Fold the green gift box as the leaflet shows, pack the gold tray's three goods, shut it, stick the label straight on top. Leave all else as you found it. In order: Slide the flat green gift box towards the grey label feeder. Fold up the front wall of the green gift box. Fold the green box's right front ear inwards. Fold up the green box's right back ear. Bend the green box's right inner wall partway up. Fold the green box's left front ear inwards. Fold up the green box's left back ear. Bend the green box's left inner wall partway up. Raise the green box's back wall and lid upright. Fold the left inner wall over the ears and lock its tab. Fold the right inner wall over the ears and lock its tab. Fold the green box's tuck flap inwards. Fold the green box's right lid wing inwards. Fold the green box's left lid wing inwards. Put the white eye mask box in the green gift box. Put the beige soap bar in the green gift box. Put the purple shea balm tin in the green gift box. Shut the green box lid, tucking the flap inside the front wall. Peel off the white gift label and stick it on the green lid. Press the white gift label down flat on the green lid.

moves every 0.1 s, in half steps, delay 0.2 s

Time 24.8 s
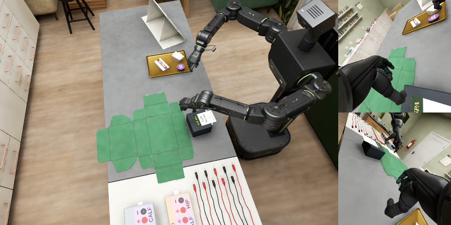C560 R528762480487597479448475419029t513511591i513568591m505537562r491533555l482532550e593721565 L514757407500600500585500447056t513500603i515416604m504449595r492466556l482467550e603709366

hold
hold
hold
B504503500
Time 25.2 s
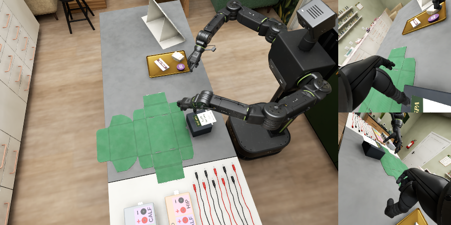C560 R528762480487597479448475419029t513511591i513568591m505537562r491533555l482532550e593721565 L514757407500600500585500447081t513510603i520411604m505412606r492466556l482467550e603709366

B512510499
B523519499
B534527499
R497500491502500500500 B542533499
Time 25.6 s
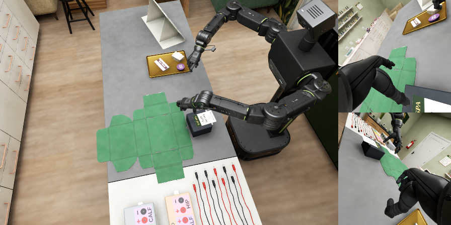C560 R527762479487597478448475419029t513511591i513568591m505537562r491533555l482532550e592721563 L513756406500600500585500447081t512510603i520411604m505411606r492466556l482467550e601709364

R501500496 B548537498
B549539498
B548538499
B544535499
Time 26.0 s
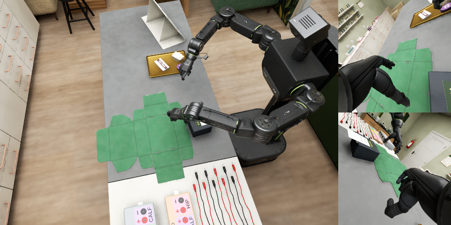C560 R513762462487597479447475419029t513511591i513568591m505537562r491533555l482532550e578721547 L499757390500600500584500446081t512510603i520411604m505411606r492466556l482467550e587709348

B538530499
B529523499
B518514499
B508505500
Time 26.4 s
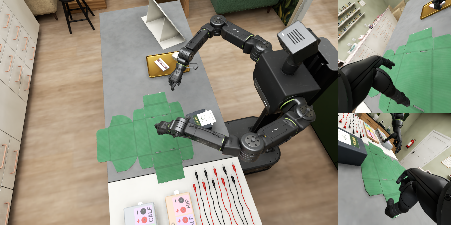C560 R497762444487597479447475419029t513511591i513568591m505537562r491533555l482532550e564721529 L483757372500600500584500446081t512510603i520411604m505411606r492466556l482467550e572709330

hold
hold
hold
hold
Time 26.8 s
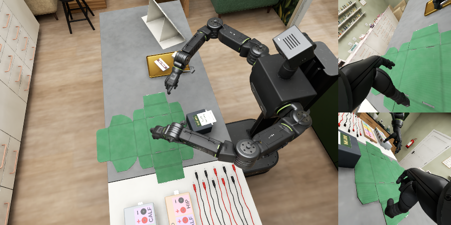C560 R494762440487597479447475419029t513511591i513568591m505537562r491533555l482532550e560721525 L480756367500600500584500446081t512510603i520411604m505411606r492466556l482467550e568709325

hold
hold
L504498501
hold
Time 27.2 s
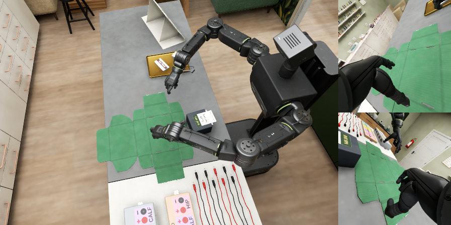C560 R494762440487597479447475419029t513511591i513568591m505537562r491533555l482532550e560721525 L480757368500600500584500446081t512510603i520411604m505411606r492466556l482467550e568709326

hold
R499504496 L498504500500504500500t500498501
R486530484 L479524505500520500500t500490501i500506501m500506500
R474560474502502500500 L460546512500538500500t500484501i500511501m500511500
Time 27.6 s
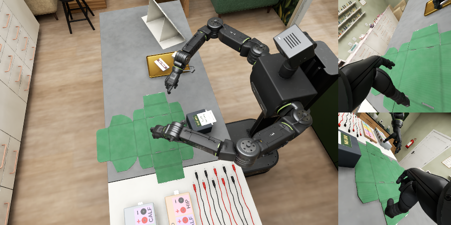C560 R494762440487597479447475419029t513511591i513568591m505537562r491533555l482532550e560721525 L480757368500600500584500446081t512510603i520411604m505411606r492466556l482467550e568709326

R468582471 L460556512500536500500t500489501i500512501m500511500
R471588475 L472554510500524500500i500511500m500511500
R479586481 L489542504t500498499i500504500m500510500
R486578486 L500534502t500498498i500503500m500505500
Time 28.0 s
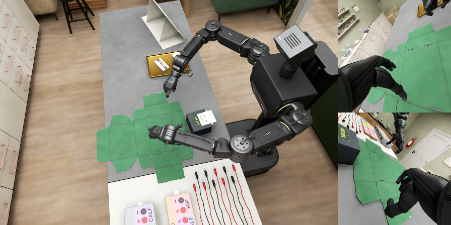C560 R490769437487597480446476419029t513511591i513568591m505537562r491533555l482532550e556724521 L475762369500600500576500434064t512497606i520421606m505421606r492466556l482467550e563716334

R491556491 L504534499i500499500m500501500
L502534498t501493500i500507500m500506499r500500499l500500499
R498512498 L502536498t500499500i500501500m500502500r500499500
L504534501t500495500i500501500m500503500
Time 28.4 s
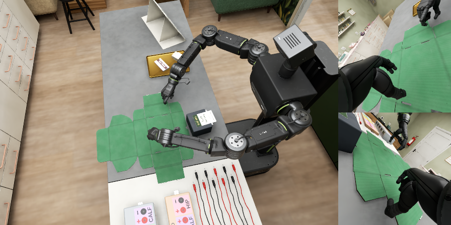C560 R487782435487597480446476419029t513511591i513568591m505537562r491533555l482532550e553729517 L473768370500600500573500431054t512494605i520427606m505429606r492466556l482467550e561721337

L504534501t500500499i500500499m500498500
L504534499i500501500l500500501
L504534499t500501500i500501500r500501500
L504534499
